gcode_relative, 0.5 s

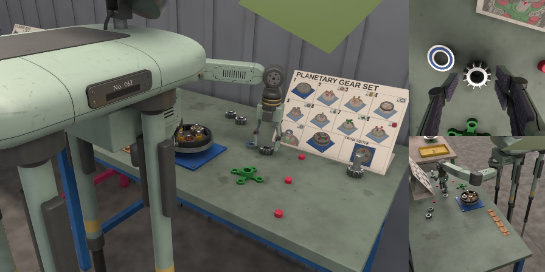R 684 -103 43, -1 0 -100, 24 -97 -1, 60. Base. Camera -328 -575 600, 72 54 -44, 60 -80 1

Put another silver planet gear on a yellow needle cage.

G91 G1 X-0.7 Y0.1 Z-4.0 A0.0 B0.0 C0.0 S36.3
